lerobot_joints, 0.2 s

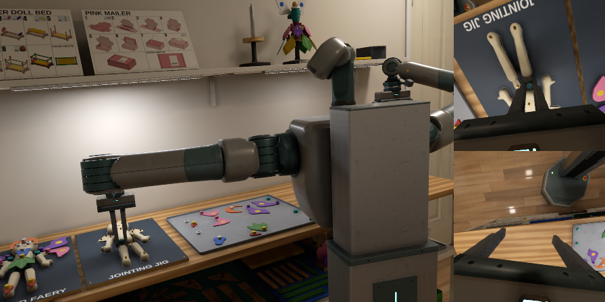R joints 127 72 -96 120 -64 109 -127, 419 -404 1112, 0 0 -100, 0 100 0, 128. L joints 75 93 -84 96 90 -80 7, 412 687 832, 0 0 -100, -8 100 0, 18. Torso joints 633. Base. Camera -920 519 1356, 97 -18 -18, -19 -98 -8
{"right_j1.pos": 127.4, "right_j2.pos": 71.7, "right_j3.pos": -95.6, "right_j4.pos": 120.4, "right_j5.pos": -63.9, "right_j6.pos": 109.3, "right_j7.pos": -127.3, "right_grip.pos": 100, "left_j1.pos": 74.7, "left_j2.pos": 93.4, "left_j3.pos": -84.4, "left_j4.pos": 96.0, "left_j5.pos": 89.9, "left_j6.pos": -80.2, "left_j7.pos": 7.4, "left_grip.pos": 14, "t1.pos": 632.7, "forward.pos": 0.0, "left.pos": 0.0, "turn_left.pos": 0.0}

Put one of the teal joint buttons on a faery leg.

{"right_j1.pos": 127.4, "right_j2.pos": 71.7, "right_j3.pos": -95.6, "right_j4.pos": 120.4, "right_j5.pos": -63.8, "right_j6.pos": 109.3, "right_j7.pos": -127.3, "right_grip.pos": 100, "left_j1.pos": 74.1, "left_j2.pos": 93.3, "left_j3.pos": -84.8, "left_j4.pos": 95.9, "left_j5.pos": 89.8, "left_j6.pos": -79.2, "left_j7.pos": 7.4, "left_grip.pos": 0, "t1.pos": 632.7, "forward.pos": 0.0, "left.pos": 0.0, "turn_left.pos": 0.0}
